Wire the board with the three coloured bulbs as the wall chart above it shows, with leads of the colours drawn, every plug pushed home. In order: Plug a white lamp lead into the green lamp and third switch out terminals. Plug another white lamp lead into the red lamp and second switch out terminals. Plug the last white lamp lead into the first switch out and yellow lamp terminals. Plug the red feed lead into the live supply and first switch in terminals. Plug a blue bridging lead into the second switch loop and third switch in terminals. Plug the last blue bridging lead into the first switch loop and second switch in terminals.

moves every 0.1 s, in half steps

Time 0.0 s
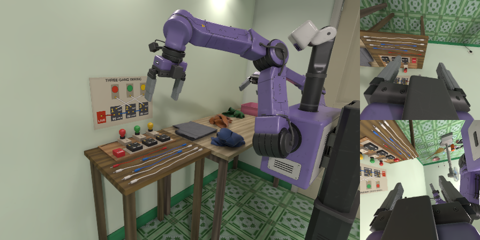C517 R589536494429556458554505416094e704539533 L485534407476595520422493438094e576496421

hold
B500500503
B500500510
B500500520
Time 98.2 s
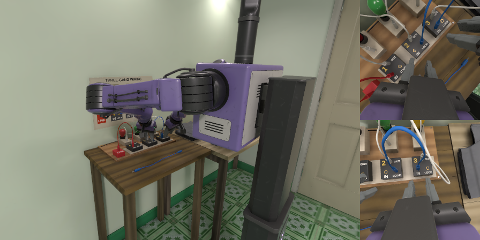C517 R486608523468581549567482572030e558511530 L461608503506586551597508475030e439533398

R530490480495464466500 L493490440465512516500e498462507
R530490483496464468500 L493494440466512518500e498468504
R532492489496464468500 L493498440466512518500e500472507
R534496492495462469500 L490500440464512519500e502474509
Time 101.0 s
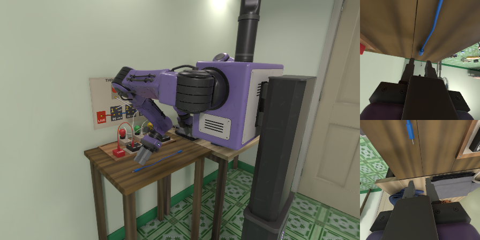C517 R520607517529591530428500570030e561503530 L454618451450571450571500430030e454523424

hold
hold
Re507504500 L498510497500500500488
L495520496
L492534493
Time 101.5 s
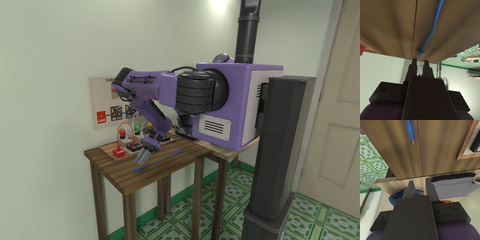C517 R520607517529591530428500570030e561503530 L454620451450571450571500430018e453524423

L492538493
L495536494
L499528496
hold
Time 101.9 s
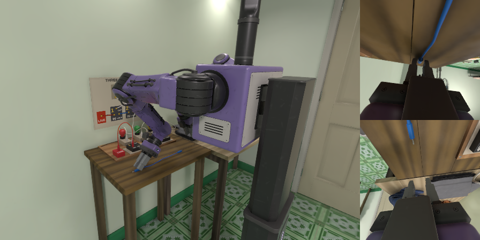C517 R520607517529591530428500570030e562503530 L453625450450571450571500430018e454528424

L500506500
hold
L500502500500500500482
hold
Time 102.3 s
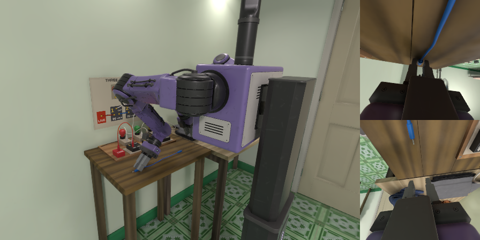C517 R520607517529591530428500570030e561504530 L453626450450571450571500430010e454529424

hold
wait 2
L500498500
L500494500504502502500
L500490500509502506500
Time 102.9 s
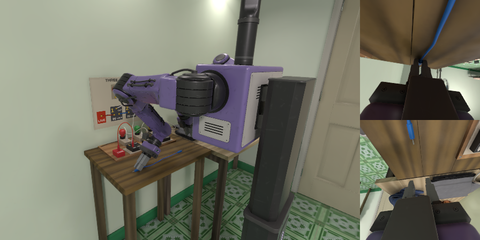C517 R520607517529591530428500570030e561504530 L453626450450571451571501429010e454528424

L502488499517504510500e489482488
R498500497502500499500 L502490499525504514500e486476485
R494504492503500498500 L502492499535504517500e482476483
R484510482508500494500 L500496500540506520500e486478485
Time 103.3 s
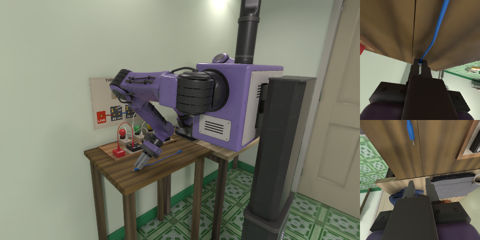C517 R520607517530590531428500570030e560503530 L453624450443573462568517429010e452525422

R477518475510500490500 L500498500541506522500
R469520468515500486500 L500496500541506522500
R464524462516500485500 L499496498541506522500
R462526459518500484500e411530441 L499496498544506522500
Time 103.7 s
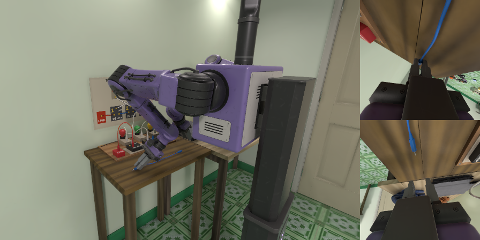C517 R515611512537585538428500570030e549506523 L453624450433572482562541434010e451521421

R461528457518500484500 L499496498544506522500
R461528457517500482500 L500496500544508522500e511498512
R461528457518500484500 L500494500542508523500
R463524460516500485500 L502494499538506521500
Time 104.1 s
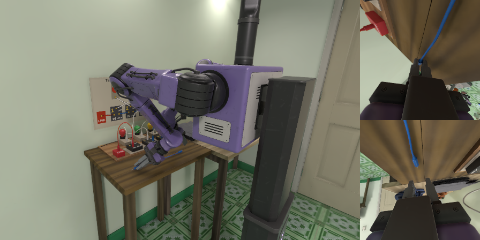C517 R508615505545577546429500570030e535512512 L453623450424564502553564444010e453520422

R468522464515500486500 L502494499534506519500e516508518
R476516471510500490500 L502494499526504515500
R483512480507500492500 L502498499520502510500
R490506490503500498500
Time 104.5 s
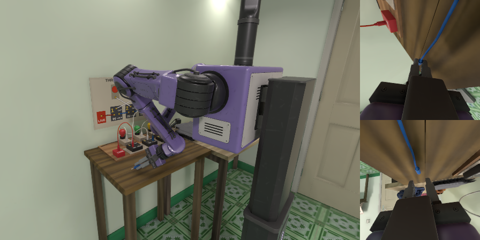C517 R504618500549571550429500570030e527518503 L453622450419557512546576454010e455521425

hold
hold
hold
R503510500500498500488
R504522502500496500500
